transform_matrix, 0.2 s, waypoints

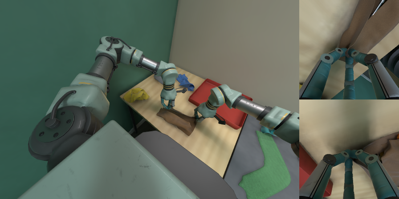R 522 6 22, 0 4 -100, -63 78 3, 0, tips 0 -1 147, 3 8 147, -13 6 144. L 451 196 61, -6 -20 -98, -28 -94 21, 0, tips 0 6 148, 8 -6 149, -6 -3 148. Base. Camera 86 51 590, 49 41 -77, 64 -77 0
right matrix: -0.776 -0.630 0.005 0.522 -0.630 0.776 0.041 0.006 -0.030 0.029 -0.999 0.022; gripper: 0.000; thumb: 0.000 -0.001 0.147; index: 0.003 0.008 0.147; middle: -0.013 0.006 0.144
left matrix: 0.958 -0.281 -0.059 0.451 -0.287 -0.938 -0.197 0.196 0.000 0.206 -0.979 0.061; gripper: 0.000; thumb: 0.000 0.006 0.148; index: 0.008 -0.006 0.149; middle: -0.006 -0.003 0.148
base: 0.000 0.000 0.000

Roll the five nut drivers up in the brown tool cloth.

right matrix: -0.736 -0.677 0.009 0.521 -0.675 0.735 0.071 0.007 -0.055 0.046 -0.997 0.025; gripper: 0.002; thumb: 0.000 0.010 0.141; index: -0.009 -0.005 0.138; middle: -0.006 0.003 0.140
left matrix: 0.981 -0.191 -0.035 0.468 -0.194 -0.961 -0.197 0.205 0.004 0.200 -0.980 0.059; gripper: 0.004; thumb: 0.000 -0.008 0.141; index: -0.010 0.006 0.138; middle: 0.009 0.005 0.138
